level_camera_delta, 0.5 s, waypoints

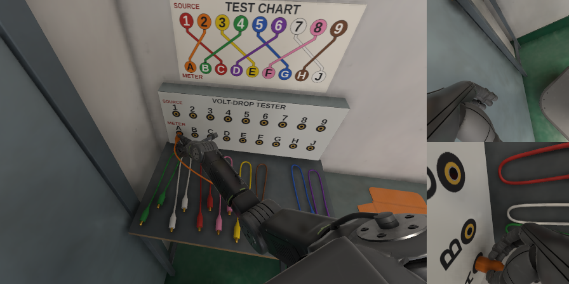R -136 597 575, -63 -6 77, -7 100 2, 15, tips 11 27 104, 20 50 104, 6 58 107, -9 36 47, -18 35 43. L -232 781 -112, 9 94 -33, 37 -34 -86, 81, tips 13 10 103, 18 -89 104, 3 -90 105, -11 -90 102, -24 -88 86. Base. Head -26 47. Camera 1574, 0 73 68, 100 0 0

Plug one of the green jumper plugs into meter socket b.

R499500500500500500514t501492501i499510500m499503498r500499505l500499505 L500500500t500500500 B500500500
